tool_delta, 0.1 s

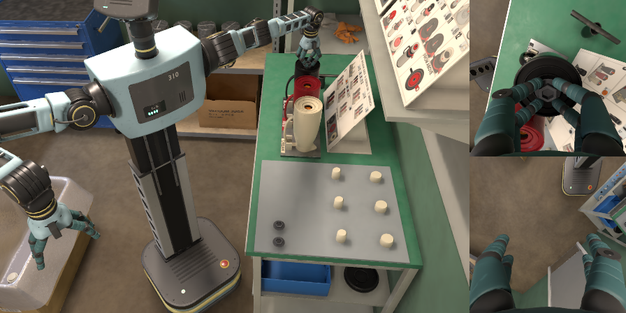R -425 793 494, 0 100 0, 81 0 58, 112, tips 19 -66 131, 19 66 131, -19 66 131, -19 -66 131. L 287 1021 1551, 0 100 0, 95 0 31, 13, tips 19 14 130, 19 -15 130, -19 -15 130, -19 15 130. Base. Camera 1284, -3 72 69, 100 4 0

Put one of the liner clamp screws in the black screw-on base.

R500500500500500500500 L501500502500500574487t499494498i500512495m500512495r500487495 B500500500
